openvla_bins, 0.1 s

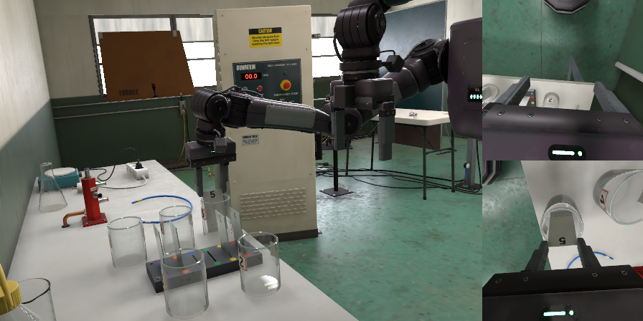R -72 69 958, -1 92 38, -92 15 -37, 49. L 214 -22 705, 7 97 21, 41 17 -90, 110. Camera 375, -7 -97 -21

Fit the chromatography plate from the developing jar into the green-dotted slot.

128 119 124 131 124 130 105 128 128 128 128 128 128 255
